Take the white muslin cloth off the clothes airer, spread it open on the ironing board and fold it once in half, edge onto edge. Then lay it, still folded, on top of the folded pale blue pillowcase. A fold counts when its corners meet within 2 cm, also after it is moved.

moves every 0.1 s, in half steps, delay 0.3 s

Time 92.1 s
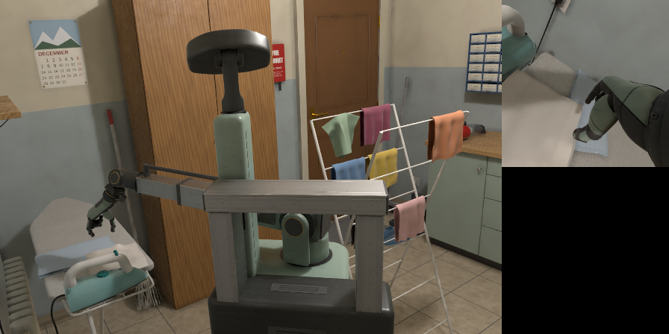C516 R340667618499599516406505466039t514509624i515584625m506543574r490541566e390615612

R471548493499498498500
R478546496
R483546497
R489544498
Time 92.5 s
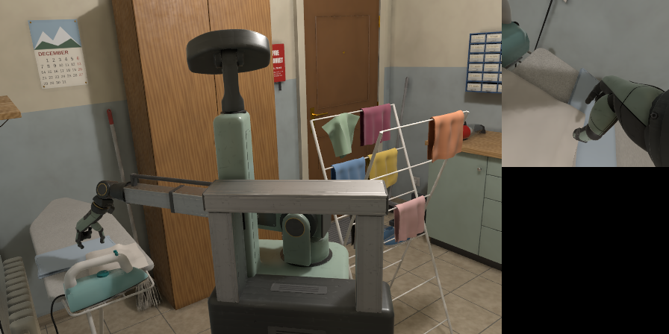C516 R330677616501599516407507463039t514509624i515584625m506543574r490541566e378623611

R493530500
hold
hold
R503500501
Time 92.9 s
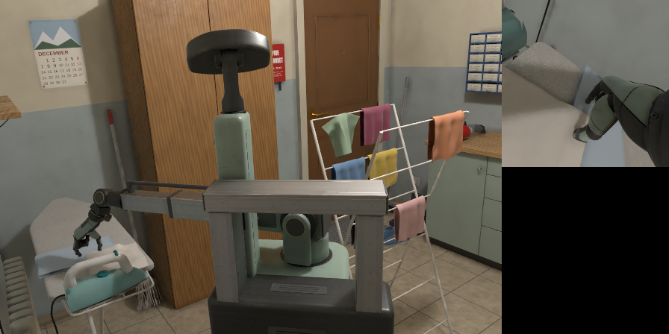C516 R327684615501599515407507463039t514509624i515584625m506543574r490541566e374630610

hold
R503498501
hold
R501500502
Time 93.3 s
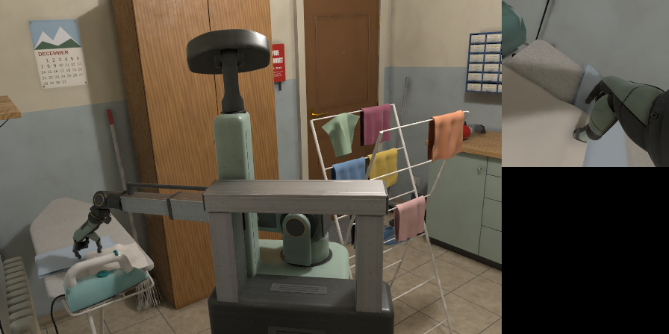C516 R327685615501599516407507463039t514509624i515584625m506543574r490541566e374632610

R501502502
R503504501
R503504501
R503504501
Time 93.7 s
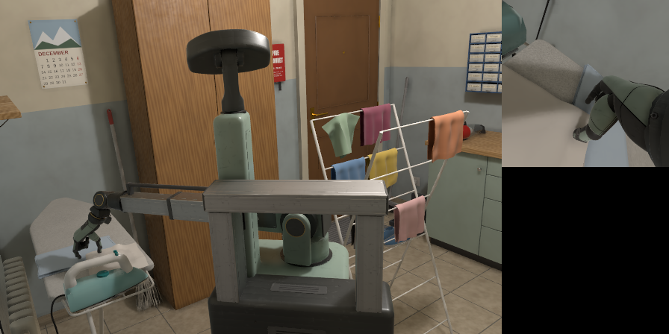C516 R327686615501599516407507463039t514509624i515584625m506543574r490541566e374632610

R503504501
R501504502t501500500
R503504501t501503500i500497500
R504504502t501505500i500495500
